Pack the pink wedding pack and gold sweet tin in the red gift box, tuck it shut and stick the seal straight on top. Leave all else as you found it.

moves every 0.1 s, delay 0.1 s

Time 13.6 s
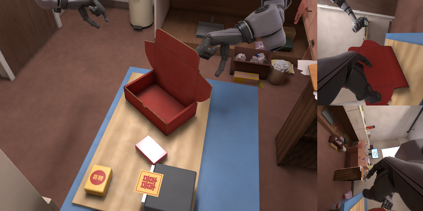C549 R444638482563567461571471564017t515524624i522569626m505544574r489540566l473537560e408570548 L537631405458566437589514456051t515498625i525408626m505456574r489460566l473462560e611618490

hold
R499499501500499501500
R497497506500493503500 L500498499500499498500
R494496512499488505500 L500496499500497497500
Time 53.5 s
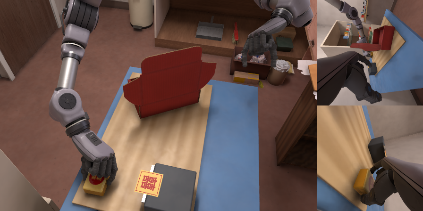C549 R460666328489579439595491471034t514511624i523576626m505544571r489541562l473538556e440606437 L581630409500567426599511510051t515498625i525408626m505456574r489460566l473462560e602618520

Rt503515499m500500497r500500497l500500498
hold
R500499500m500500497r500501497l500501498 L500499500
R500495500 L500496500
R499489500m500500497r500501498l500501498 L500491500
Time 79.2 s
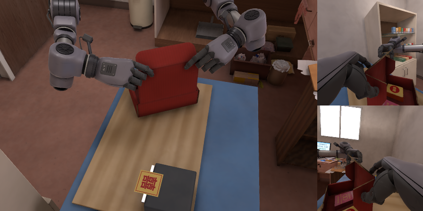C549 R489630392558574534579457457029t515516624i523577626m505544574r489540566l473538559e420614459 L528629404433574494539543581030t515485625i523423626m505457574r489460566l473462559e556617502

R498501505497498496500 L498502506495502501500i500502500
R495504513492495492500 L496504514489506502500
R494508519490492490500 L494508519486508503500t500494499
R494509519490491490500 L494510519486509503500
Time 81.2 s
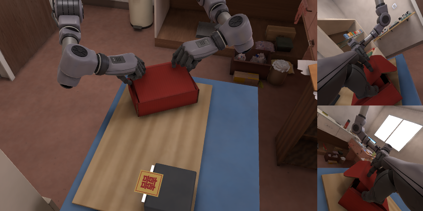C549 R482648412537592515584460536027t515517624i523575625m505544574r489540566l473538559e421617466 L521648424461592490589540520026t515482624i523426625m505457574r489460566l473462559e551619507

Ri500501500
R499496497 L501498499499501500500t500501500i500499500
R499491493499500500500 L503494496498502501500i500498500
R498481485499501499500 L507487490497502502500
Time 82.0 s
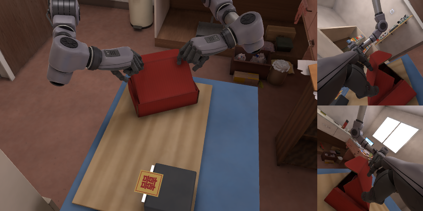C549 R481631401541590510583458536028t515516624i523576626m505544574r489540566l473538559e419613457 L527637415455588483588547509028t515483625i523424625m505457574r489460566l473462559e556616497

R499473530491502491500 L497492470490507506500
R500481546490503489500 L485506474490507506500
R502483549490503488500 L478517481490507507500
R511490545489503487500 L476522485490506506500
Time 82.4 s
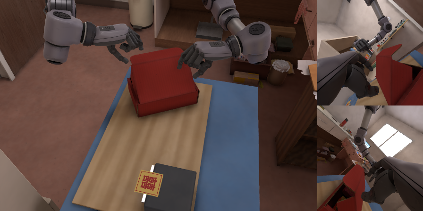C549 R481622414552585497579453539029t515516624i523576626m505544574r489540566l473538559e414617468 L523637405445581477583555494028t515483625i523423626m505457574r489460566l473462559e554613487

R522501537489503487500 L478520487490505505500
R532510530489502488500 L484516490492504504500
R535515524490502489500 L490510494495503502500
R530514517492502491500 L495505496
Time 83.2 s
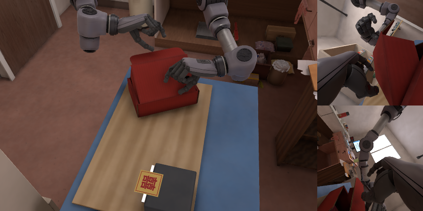C549 R500626432571566475568444547029t515516624i523576626m505544574r489540566l473538559e427622502 L514645399437572472578559480028t515483625i523424626m505457574r489460566l473462559e548610478

hold
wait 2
L501500500
hold
hold
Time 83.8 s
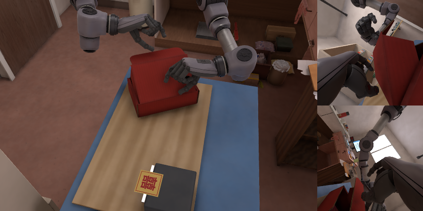C549 R500626432571566475568444547029t515516624i523576626m505544574r489540566l473538559e427622502 L514645399437573472578559480028t515483625i523424626m505457574r489460566l473462559e548610478

R500503501 L499505501500500501500
R500506501 L499509503
R500507501 L499509503
R500507500 L499506502
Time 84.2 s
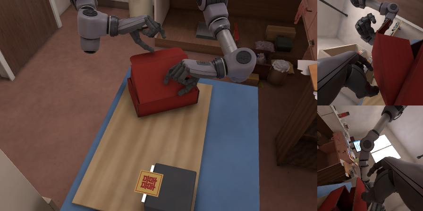C549 R500627433571566475568444547029t515516624i523576626m505544574r489540566l473538559e427622502 L514647400437572472577560480028t515483625i523424626m505457574r489460566l473462559e548610478

R500508499
R500511499 Lt500503500
R500513498
R501512497 L499503501t501504500
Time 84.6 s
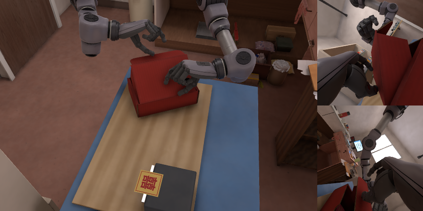C549 R500631432571566475568444547028t515517624i523576626m505544574r489540566l473538559e427622503 L514648400437572471578560480026t514481624i523424626m505457574r489460566l473462559e548610479

R501511495 Lt501505500
R502510494 Lt502505501
R502510493t499498500 Lt502506501
R503509491
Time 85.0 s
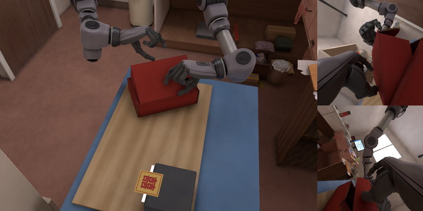C549 R500636430571566475568444547027t516518624i523576626m505544574r489540566l473538559e427622501 L514648400437572471578560480026t514481624i523424626m505457574r489460566l473462559e548610479

R504507490t498497500 L499503501500501500500t503507501
R504506490t498496500
Rt497495500 Lt503507501
L499503501
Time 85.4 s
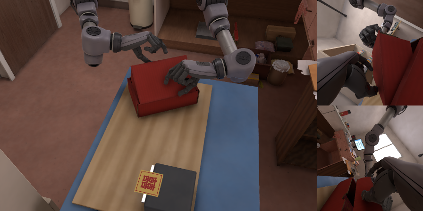C549 R501639427571566475569444547026t516519624i523576626m505544574r489540566l473538559e428622498 L514648400437572471578559478027t514482624i523424626m505457574r489460566l473462559e548610479

Rt497494501 Lt504508501
Rt497493501
R501501498 L499503501500500499500t504508501
R501506499 L499504502498502496500t504509501
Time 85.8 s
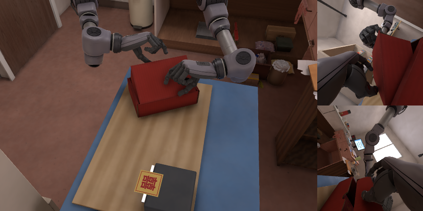C549 R501639427571566475569444547026t516518624i523576626m505544574r489540566l473538559e428622498 L514648400437572471578559478027t514482624i523424626m505457574r489460566l473462559e548610479

R500511500500499499500t497493500 L499505502496505494500
R499513502t496493500 L499505503494506492500t504510500
R499512503t497493500 L498505503493506491500
R499510504 L499506504494506492500t503511500i500500499
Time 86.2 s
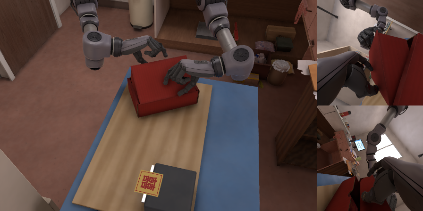C549 R501644428572566476568443547029t515516624i523576626m505544574r489540566l473538559e428622498 L513648400443576469582547467027t516482624i523423626m505457574r489460566l473462559e547610479

R499506504 L499506504494505492500t503511500
R498503506 L499507504494504491500t502512501
R498500509t497497500 L500508505494504491500i500501500
R496496513t497500500 L500507505494504491500t500504500
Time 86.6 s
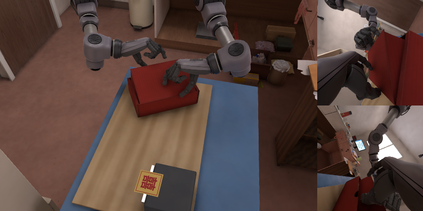C549 R500646430571566476568443547033t515511625i523576626m505544574r489540566l473538559e427622501 L513649401450579465584534458039t518492625i523421625m505457574r489460566l473462559e546611480

R495493517t497501500 L500506505493504491500t499499500i500504500
R495491519t500503500 L500506504492504491500t498493500
R496490517t502504500 L500506504493503491500t497492500
R498494509 L500505503494502492500t498493500i499505500
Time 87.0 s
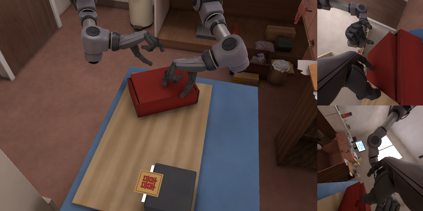C549 R498642437571566476568444547031t513514625i523576626m505544574r489540566l473538559e425621508 L513651402458581459585519451034t516488625i523421626m505457574r489460566l473462559e544613483

R499498504t502502500 L500504503494502494500t499494500
L501503502497501496500t500496499i499506500
L501503501
Rt500501500 L502497499502500501500t501500500
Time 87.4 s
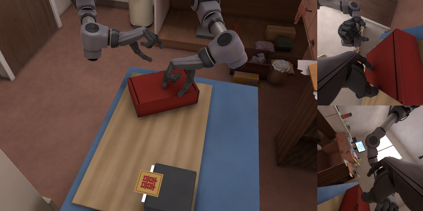C549 R498642438572566476568444547029t515516625i523576626m505544574r489540566l473538559e425621509 L513651402461581455585513449028t515483624i523423626m505457574r489460566l473462559e543614485

L502491498503499503500t500501500
L502483498502499502500i500500499
L500480499501500501500i500497500
L500487500
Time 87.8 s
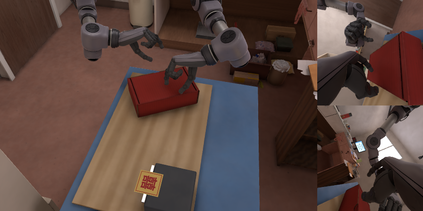C549 R498642438572566476568443547029t515516625i523576626m505544574r489540566l473538559e425621509 L513645402459581457585517450027t515484624i523426625m505457574r489460566l473462559e544613484

hold
L500500500i500499500
hold
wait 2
R498501499500501500500 L502500499502499501500
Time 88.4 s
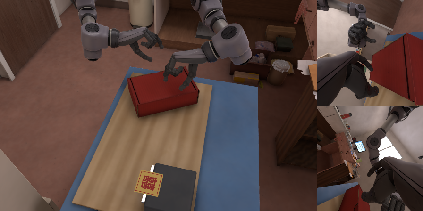C549 R498642438572566476568443547029t515516625i523576626m505544574r489540566l473538559e425621509 L513644402459581458585517450028t515484624i523424626m505457574r489460566l473462559e544613483

R495503498 L505499497504498502500
R491506496500502500500 L510499495508496503500
R487508493500503500500 L513499494512495504500
R482511492500505500500 L516499493514494505500
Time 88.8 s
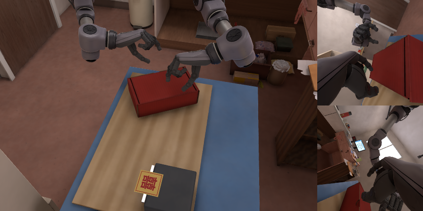C549 R495643437571566474569443546029t515516625i523576626m505544574r489540566l473538559e422621509 L516644400458583463586524456028t515484624i523424626m505457574r489460566l473462559e546612481

R479513490500506501500 L517499493514494506500
R478514490500506501500 L516499494514494506500
R478514489500505500500 L516501494514494505500
R483512489500504500500 L511511496510495504500
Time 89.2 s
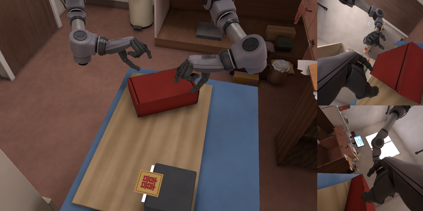C549 R485650432568566469572443539029t515516625i523576626m505544574r489540566l473538559e413620508 L524644398452585479587541472028t515484624i523424626m505457574r489460566l473462559e553605473

R489510490499503500500 L507521500506497503500
R496507493 L503523503503499501500
R500504493 L501517504
R499502489 L501509509500499499500
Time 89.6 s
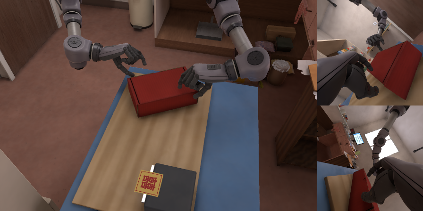C549 R482653428568565466573443538029t515516625i523576626m505544574r489540566l473538559e411620505 L525652399450585483586546477028t515484624i523424626m505457574r489460566l473462559e555604471

R496500485 L503503516500498499500
R494500482500497500500 L504501520500496500500
R494500479500495500500 L505500520500495500500
R495500476500495501500 L504500521500494500500
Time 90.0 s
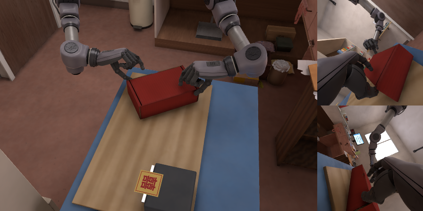C549 R480653420569565469572443541028t516517625i523576626m505544574r489540566l473538559e410621496 L527653406452586480588545482029t514484624i523424626m505457574r489460566l473462559e555610482

R496500475500494501500 L502500524500493501500t501499500
R499500475500494500500 L499501526500492501500
R501500474500494500500 L498501525500492500500
R504500474500494500500 L495500525500493500500t502499501
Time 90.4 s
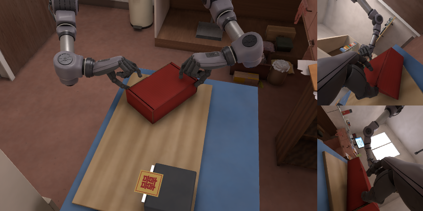C549 R479653410571565475568443547028t516517625i523576626m505544574r489540566l473538559e412620481 L527653416455586475589545492029t514484624i523424626m505457574r489460566l473462559e555617498

R506500476500494500500 L493500523500493501500
R507500478500494501500 L492500521500493501500
R508500482500495501500 L492500517500494500500
R507500487500496500500 L493500513500496500500
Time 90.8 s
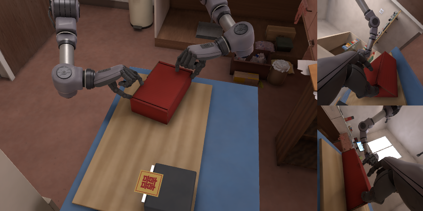C549 R482653401573566482564444552028t515516625i523576626m505544574r489540566l473538559e417618467 L524653425458586470589545501029t515484625i523424626m505457574r489460566l473462559e552620512

R504499491 L495500509500497501500t501499499
R499499497 L501500503
R494497501 L506497499t500499499
R489487503 L510487497
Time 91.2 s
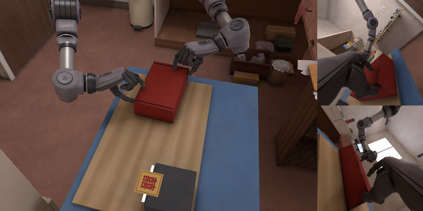C549 R483653399574565483563443553028t515516625i523576626m505544574r489540566l473538559e419617464 L524653427458585469589545504028t516483624i523424626m505457574r489460566l473462559e552620516

R487477503 L512476496
R489468503500499500500 L511468496
R493465503 L508466497t499501500
R496469502 L504469499
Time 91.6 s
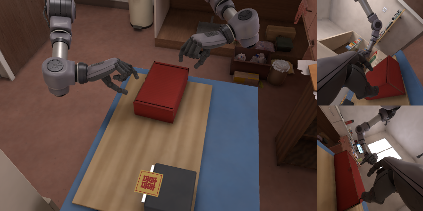C549 R477640400573566483563444554028t515516625i523576626m505544574r489540566l473538559e412617467 L529640426458585469589545504028t515483624i523424626m505457574r489460566l473462559e558618514

R498478501 L501477500
R500488500 L500488500
R500495500
L500500500
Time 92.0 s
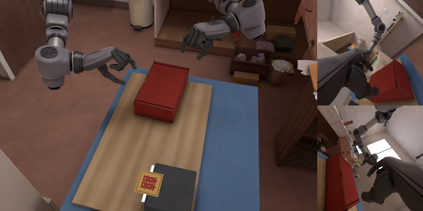C549 R477634400573566484563444554028t515516625i523576626m505544574r489540566l473538559e411616467 L529633426458585469589545504029t515484624i523424626m505457574r489460566l473462559e560618513

R500500500 L500500500
hold
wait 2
R501500499
hold
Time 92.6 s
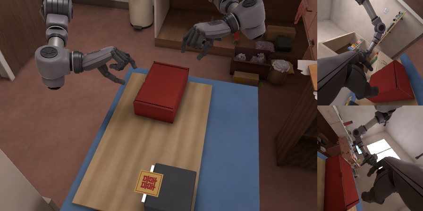C549 R477633400574566484562443554028t515516625i523576626m505544574r489540566l473538559e411616467 L529633426458585469589545503029t515484624i523424626m505457574r489460566l473462559e560618513

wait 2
Ri500501500
Rt500497500i500505501m500500504
Rt500488501i501511501m500502520
Rt500481501i502521501m500523542
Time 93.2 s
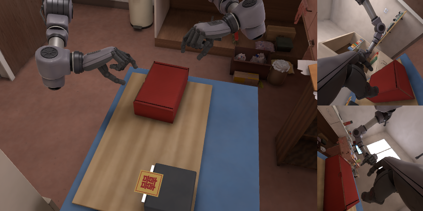C549 R477633400574566484562443554035t515512625i524582627m505543582r489540566l473538559e411616467 L529633426458585469589545503029t515484624i523424626m505457574r489460566l473462559e560618513

Rt501480499i502521499m500555544
Rt501485498m500552527
Rt500490498i501507498m500533507
Rm500516500
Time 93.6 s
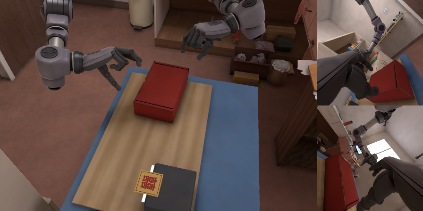C549 R477633400574566484562443554092t516491624i526602626m505595626r489540566l473538559e411616467 L529633426458585469589545503029t515484624i523424626m505457574r489460566l473462559e560618513

hold
hold
hold
B502501506
B505503518
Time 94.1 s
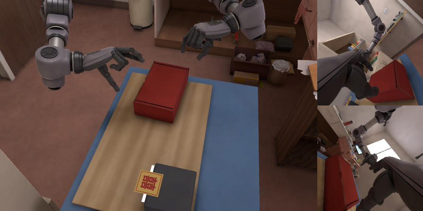C549 R477633400574566484562443554096t515488623i526605624m505606626r489540566l473538559e412616466 L529633426458585469589545504029t515484624i523424626m505457574r489460566l473462559e560618513

B509505533
B512507546
B515509557
B518511565
